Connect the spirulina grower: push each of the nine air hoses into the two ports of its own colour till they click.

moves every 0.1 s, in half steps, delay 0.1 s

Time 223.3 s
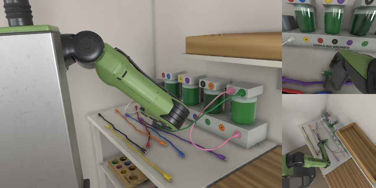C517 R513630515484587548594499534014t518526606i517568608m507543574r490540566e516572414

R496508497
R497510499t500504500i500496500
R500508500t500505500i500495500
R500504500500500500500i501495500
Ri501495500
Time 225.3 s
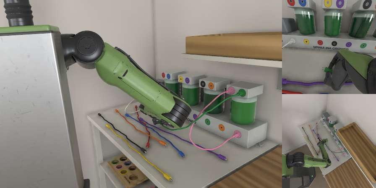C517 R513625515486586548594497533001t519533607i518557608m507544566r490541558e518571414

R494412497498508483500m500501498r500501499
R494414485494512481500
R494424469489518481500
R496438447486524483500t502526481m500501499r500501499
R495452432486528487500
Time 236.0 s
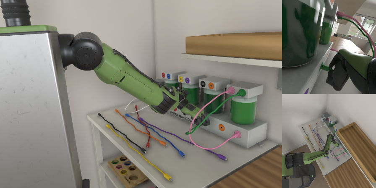C517 R565622490540592500550478416000t514538604i519554608m506545563r490543556e511570444

R499492498495498498500
R495494496i503485490
R491494496496500500500t505512494
Ri503485490
hold
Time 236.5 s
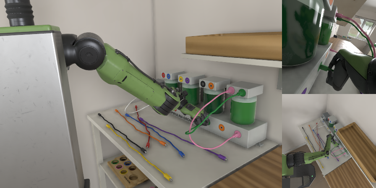C517 R565622489541591498550475417000t515538604i519553608m506545563r490543556e511570442

R496496500500500500500
R496496502
R496496502t504507497i502492493m500500503r500500502
Rt503498502i499504498m500498507r500498506
Rt503491503i498512499m500500508r500497507
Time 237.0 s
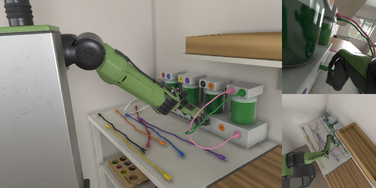C517 R565622489540591497550475417000t515537604i521554609m506544564r490542557e511570443

Rt502489503i497513499m500500506r500498507
Rt501491502i498510500m500500505r500500505
Rt500497499i499504500
hold
hold
R496492500499498498500
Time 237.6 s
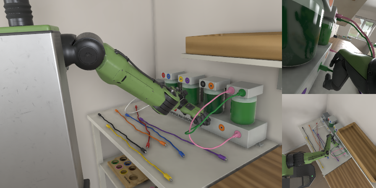C517 R565622490541591498550476417014t518527607i517568607m506543574r490540566e511570443

R491484500500496496500t500499500
R488472502502490492500
R484466500502482487500
R477472499501476490500
R472482499497474495500
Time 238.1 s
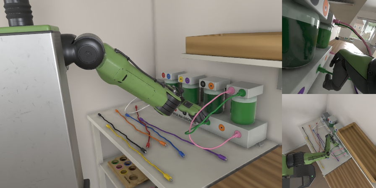C517 R563617490545590501554474420014t518526606i517568607m506543574r490541566e514569438

R470484503491470500500
R467482506486464503500
R463482507482462505500
R460484506481462506500
R462486502484468504500
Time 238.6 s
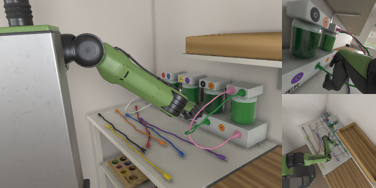C517 R554612491544589508576467443014t518526606i517568607m506543574r490541566e519567429

R470490500488474502500
R482496501492486502500
hold
hold
hold
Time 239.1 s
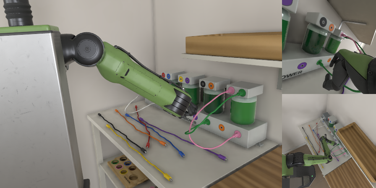C517 R547609491541591507586465462014t518526606i517568607m506543574r490541566e520566426

R500498500
R500490500e500490500
R500476500e500476500
R500462500e500462500
R499450498e503454501
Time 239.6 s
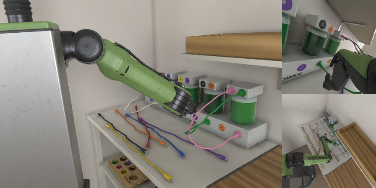C517 R547606491541591507585465462014t518526606i517568607m506543574r490541566e520563426

R499440498e503450501
R500446500e503450501
R502452499e500454500
R502456499e500454500
R501452497e502454499
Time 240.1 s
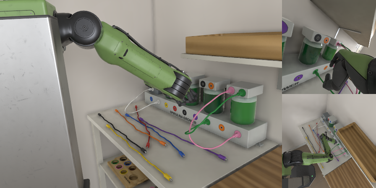C517 R547592491541591506585464462014t518526606i517568607m506543574r490541566e521551426

R499456498e499456498
R499468498e498460496
R500484500
R500496500
hold
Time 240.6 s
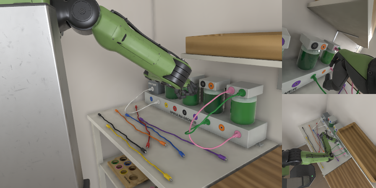C517 R547584491541591507585465462014t518526606i517568607m506543574r490541566e520540426

hold
hold
hold
B500500509
B500500525
B500500542
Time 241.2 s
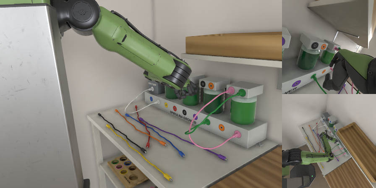C517 R547584492541591507586465463014t518526606i517568607m506543574r490541566e520541426

R497498504 B500500550
B500500547
B500500532
B498500514
R503500497 B491500510
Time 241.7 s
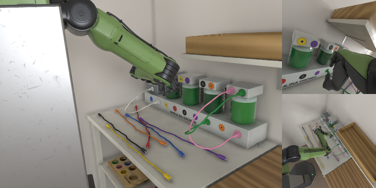C517 R529584512539591513590464476014t518526606i517568607m506543574r490541566e513541442

B478500520
B463499536
R498496494 B452498549
B444497557
B439497561
